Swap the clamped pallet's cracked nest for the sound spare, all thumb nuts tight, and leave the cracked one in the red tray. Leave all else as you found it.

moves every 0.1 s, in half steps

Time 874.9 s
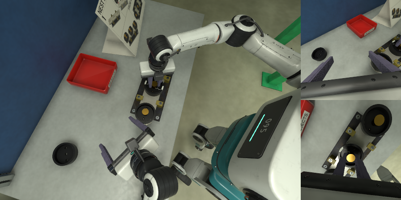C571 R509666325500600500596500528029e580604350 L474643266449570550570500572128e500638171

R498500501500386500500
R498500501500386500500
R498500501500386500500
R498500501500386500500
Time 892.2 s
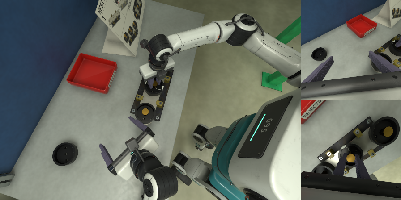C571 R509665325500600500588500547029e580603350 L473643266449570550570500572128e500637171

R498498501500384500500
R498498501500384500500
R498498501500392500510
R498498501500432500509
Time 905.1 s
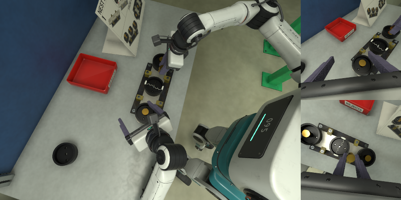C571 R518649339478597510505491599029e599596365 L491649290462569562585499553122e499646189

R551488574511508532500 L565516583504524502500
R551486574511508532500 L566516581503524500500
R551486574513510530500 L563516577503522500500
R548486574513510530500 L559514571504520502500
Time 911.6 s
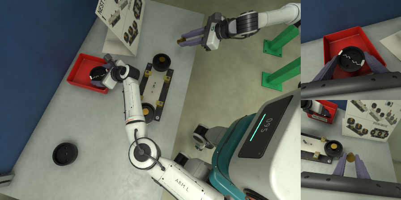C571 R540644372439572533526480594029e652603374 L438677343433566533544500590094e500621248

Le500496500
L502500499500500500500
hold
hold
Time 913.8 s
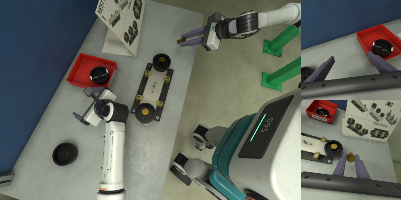C571 R540643372438572532526480594029e652603374 L433660298437569535549500587121e484612199

L477506397498502497500
L477506397498502497500
L477506400498504497500
L477504400
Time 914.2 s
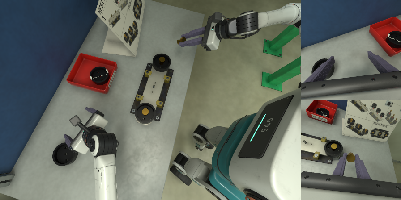C571 R540643372438572532526480594029e652603374 L428661275439571536551500586121e488610178

L476504398498502497500
L477506400498504497500
L478506404498504497500
L477510412
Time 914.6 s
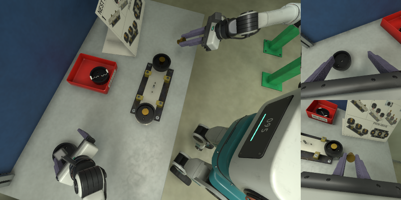C571 R540643372438572532526480594029e652603374 L423662253442573537553500585121e496607161

L477524437499500498500
L480538463
L485536486499500498500
L492528499
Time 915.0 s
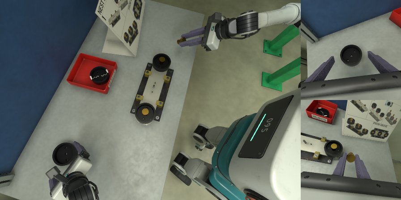C571 R540643372439572533526480594029e652603374 L419669243443573536554500584121e499607157

L497514502500500500500
L498504501
hold
L500500500
L500502500500500500491
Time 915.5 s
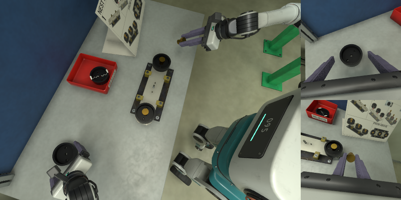C571 R540643372438572533526480594029e652603374 L418671244443573536554500584121e499608158

L495506504
L489514506
L483522510
L480526513e486502521
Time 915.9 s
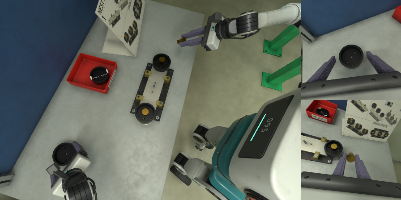C571 R540643372439572533526480594029e652603374 L416675245443574536554500584112e497609160

L481524512e487500520
L484518509e490508517
L490514507
L495508504
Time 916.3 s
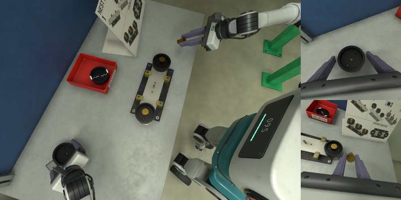C571 R540643372438572533526480594029e652603374 L413678247443574536554500584112e495610164

L497502502
hold
hold
L500500500500500500470
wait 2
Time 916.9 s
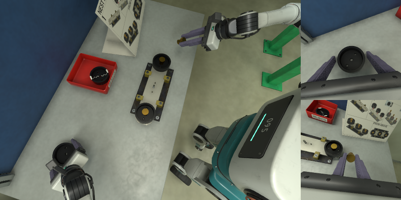C571 R540643372438572533526480594029e652603374 L412679248443573536554500584112e494610165

hold
hold
hold
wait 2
L501490502
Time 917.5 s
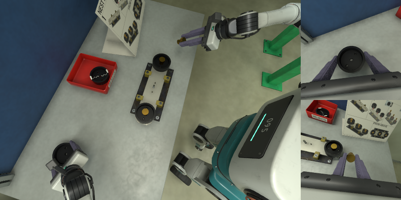C571 R540643372438572533526480594029e652603374 L412679248443573536554500584094e494610165

L504478502
L514460512500502500500
L529450526500506500500
L548446541500508500500
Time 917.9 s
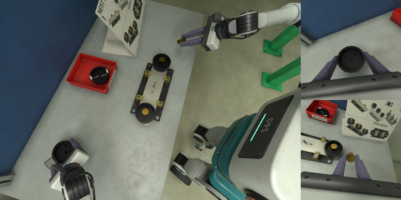C571 R540643372439572533526480594029e652603374 L416671251444574537556500583094e495608164

L564450552500510500500
L571452557500512500500
L571452561500512500500
L573454563500512500500
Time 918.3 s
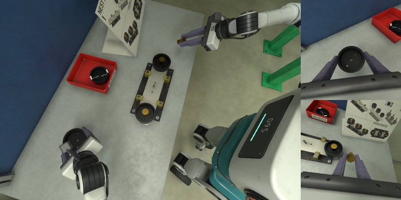C571 R540643372439572533526480594029e652603374 L431660263447574542562501578094e494607165

L574460562500514500500e487490522
L575472563502514499500e484490529
L579482565502512499500e484498532
L581492567500512500500e481504542
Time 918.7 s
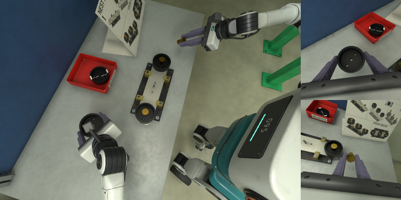C571 R540644372439572533526480594029e652603374 L445654275451574546569500573094e491606171

L581498567500512500500e480502550
L581500567500512500500e480502553
L581498567502514499500
L583500567502514499500
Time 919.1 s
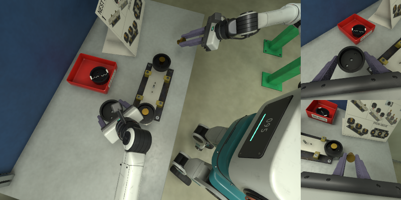C571 R540644372439572533526480594029e652603374 L466654292456573551576500565094e486607183

L582498566500512500500
L582500566500512500500
L583500567500512500500e492504579
L581498567500512500500e496500581
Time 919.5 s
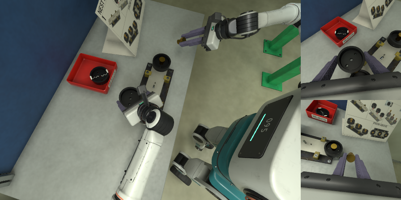C571 R540643372439572533526480594029e652603374 L484654307460574555581500558094e484608200

L581498567502512499500e501500582
L577506562502514499500e507504575
L569512555501514502500
L558522547500512500500
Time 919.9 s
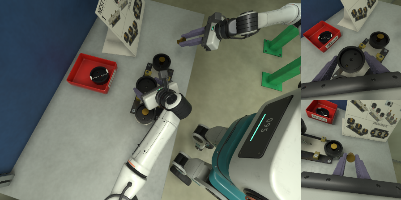C571 R540644372439572533526480594029e652603374 L501655321466573559587500550094e485609217

L545530536502510499500
L530528523502508499500
L517518512500506500500
L509508506
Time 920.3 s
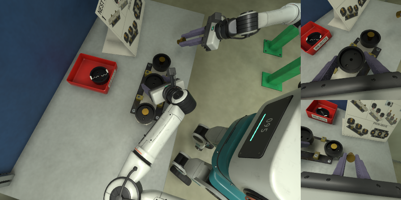C571 R540643372438572533526480594029e652603374 L508661327470574561590500545094e487613223

hold
hold
hold
L500500500
L499502498
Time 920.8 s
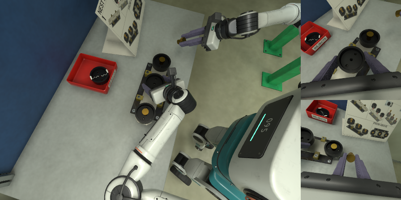C571 R540643372438572533526480594029e652603374 L508661327470574561590500544094e487613224

L499506498
L499508498
L500510500
L500510500
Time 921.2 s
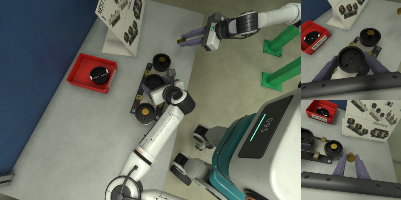C571 R540643372439572533526480594029e652603374 L508663327470574561590500544094e487614223

L500510500
L500510500
L500510500
L500510500
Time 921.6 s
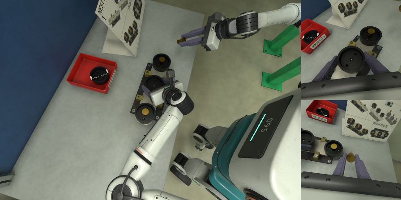C571 R540643372438572533526480594029e652603374 L508666327470574561590500544094e487616223

L500510500
L502510499
L500510500
L500510500
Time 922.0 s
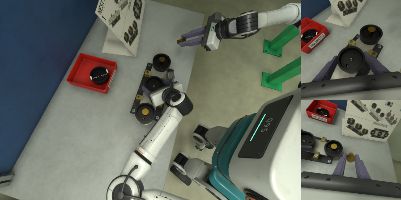C571 R540643372438572533526480594029e652603374 L508668327470574561590500544094e487617223

L500510500e500500500
L500510500e500500500
L500506500
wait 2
L499504498500500500515
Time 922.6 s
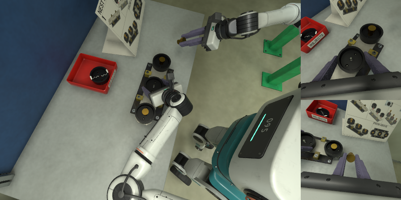C571 R540643372438572533526480594029e652603374 L508670327470573561590500544094e487617223

L499502498
hold
L499500498
L500498500
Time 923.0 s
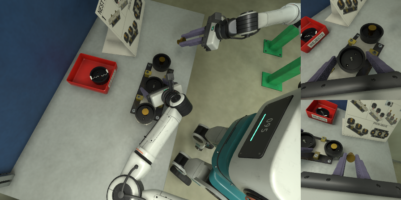C571 R540644372439572533526480594029e652603374 L508670327470574561590500544109e487618223

L502494499
L504488495
L506478488
L512460479
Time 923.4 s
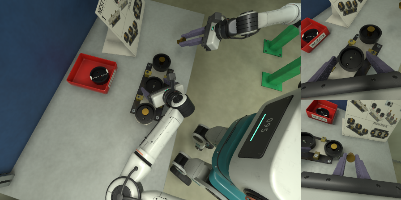C571 R540643372438572533526480594029e652603374 L509667326470573561590500544109e487616222

R499500498 L514446469
R493502488499498496500 L514440462500498500500e492462486
R485504476496498491500 L510442457
R471506462492496483500 L493452450500496500500
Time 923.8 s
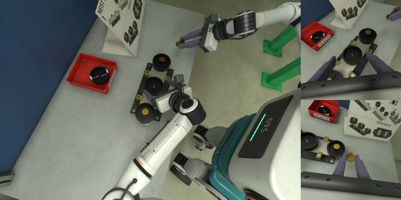C571 R538644368442576530524481595029e648603374 L512653316469573561589500545109e485609218

R459510443491492474500 L473466440500492500500
R454512432490492470500 L454478432500488500500
R454512429490492470500 L442486426500486500500
R454510429488492471500 L441490425501486502500e502490406
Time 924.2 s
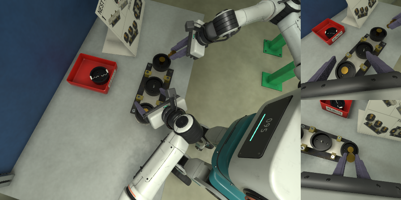C571 R527647354459589520514484598029e624600374 L501648301464573558585500553109e483607202

R454510429488490471500 L441490425501484502500e507488407
R454512429487490470500 L441490425501484502500e515490406
R454510429487492470500 L441490425501486502500
R454508429488492471500 L439490423500486500500
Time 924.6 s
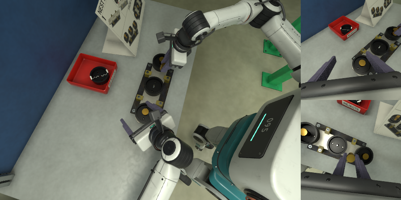C571 R518649340478597509505491600029e600597366 L489646286457571555579500561109e487605181

R455510431490492473500 L439492423500484500520
R461516442490492477500 L443490428501486502500
R469522456491494482500 L448490434501488502500
R482534473494498489500 L460492450501490502500
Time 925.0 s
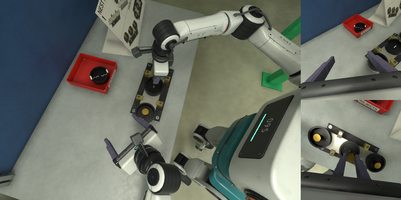C571 R510653326497600501498499600029e582596352 L477644270451571551572500569119e496603162

R492540489499498496500 L476496468500492500500
R498534497 L489498486
R500522500 L496498495
hold
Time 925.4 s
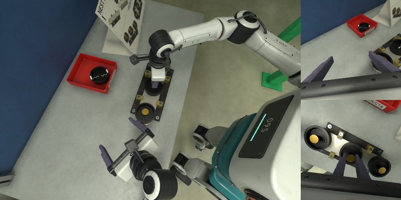C571 R509660325499600500497500600029e580600350 L473643265449571550570500572128e499603158

R500502500 L500500500
hold
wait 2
R500502500499502498500
R501506502
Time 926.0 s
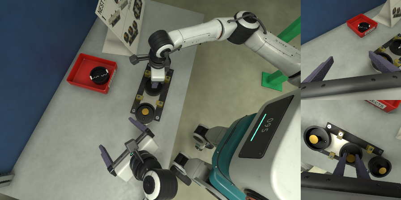C571 R509661325500600500498500600029e580600350 L473643265449571549570500572128e499603158

R501510502
R498510501
R500510500
R500510500
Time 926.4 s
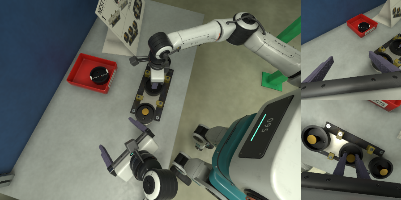C571 R509663325500600500498500600029e580601350 L473643265449571550570500572128e499603158

R500512500
R500510500
R500508503
hold
hold
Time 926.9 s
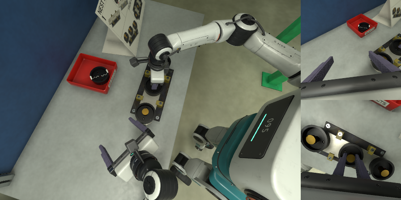C571 R509665325500600500498500600029e580602350 L473643265449571550570500572128e499603158

R498506501500548500500
R498506501500598500500
R500506500501616502500
R500506500501618502500
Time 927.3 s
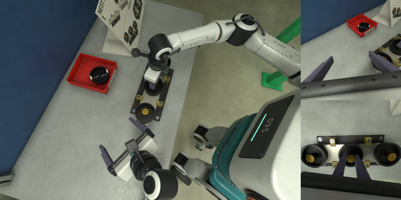C571 R509665325500600500554500584029e580603350 L473643265449571550570500572128e499603158

R500506500500618500500
R500506500500618500500
R499506498500618500500
R499506498500618500500
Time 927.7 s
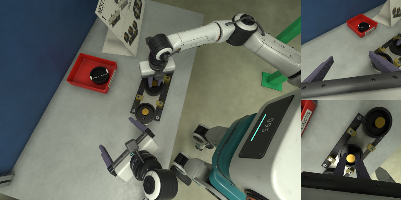C571 R509665325500600500599500511029e580603350 L473643265449571550570500572128e499603158

R497506500500616500500
R497506500500616500500
R497506500500618500500
R497506500501618502500
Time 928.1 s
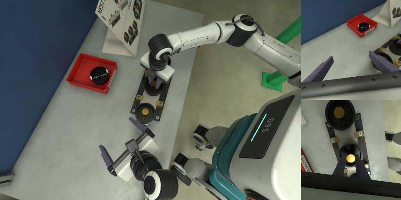C571 R509665325500600500571500430029e580603350 L474643265449571550570500572128e499603158

R497506500501618502500
R496506501501618502500
R496506501501618502500
R496506501501618502500
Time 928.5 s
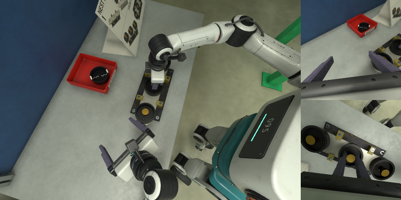C571 R509665325500600500490500401029e580604350 L474643265449571550570500572128e499603158

R496506501501618502500
R496506501501618502500
R497506502501618502500
R497506502503618500500
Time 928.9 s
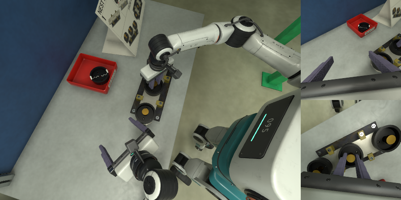C571 R509665325500600499416500446029e580605350 L473643265449571550570500572128e499603158

R497506502503618500500
R497506502501618502500
R497506502500618500500
R498508504500610500510
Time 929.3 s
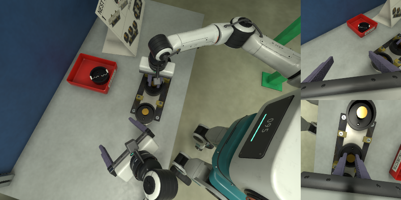C571 R509665325500600500405500532029e579606350 L473643265449571550570500572128e499603158

R498508504500570500509
R498506504502528499500
hold
R500506503
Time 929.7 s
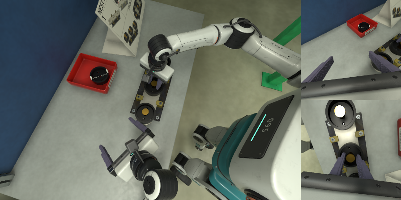C571 R509666325500600500420500560038e579606350 L473643265449571550570500572128e499603158

hold
hold
R500500500
hold
hold
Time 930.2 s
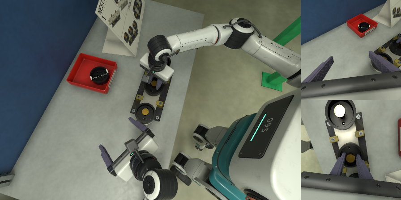C571 R509666325500600500420500560038e579606350 L473643265449571550570500572128e499603158

R500500500500452500500
R500500500500402500500
R500500500500386500500
R500500500500386500500
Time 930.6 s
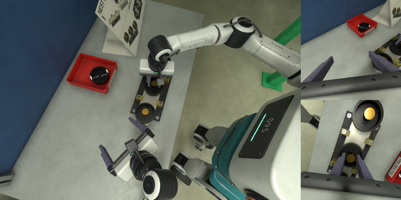C571 R509666325500600500400500495038e579605350 L473643265449571550570500572128e499603158

R499500498500386500500
R499500498499386498500
R500500500499386498500
R500500500500386500500
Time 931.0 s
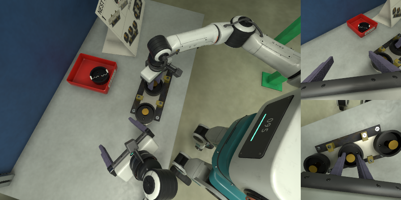C571 R509666325500600500440500420038e579604350 L473643265449571550570500572128e499603158

R500500500498384501500
R500500500500384500500
R500500503500386500500
R500500500499386498500
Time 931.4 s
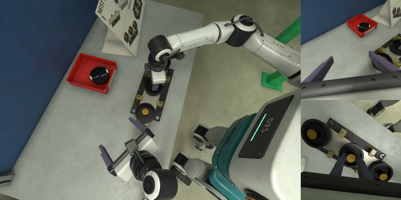C571 R509666325500600500524500403038e580604350 L473643265449571550570500572128e499603158

R500500500499386498500
R500500500500386500500
R500500500500386500500
R500500500500386500500
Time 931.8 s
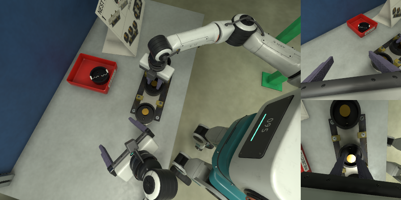C571 R509666325500600500590500457038e580603350 L473643265449571550570500572128e499603158

R500500500500386500500
R500500500499386498500
R500500500499386498500
R500500500500384500500
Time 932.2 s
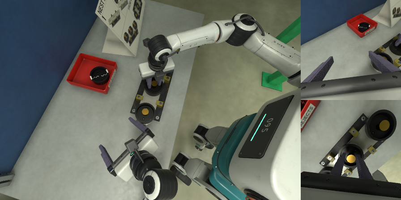C571 R509666325500600500595500531038e580603350 L473643265449571550570500572128e499603158

R500500500500384500500
R500500500500386500500
R500500500500386500500
R500500500500394500481
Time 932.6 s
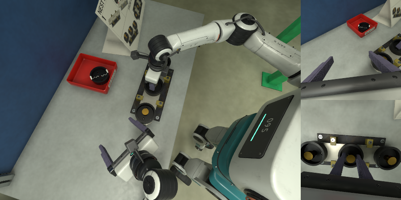C571 R509666325500600500526500597038e580602351 L473643265449571550570500572128e499603158

R500500500500432500500
R500500500500482500500
R500500500502544499500
R501500502502592499500
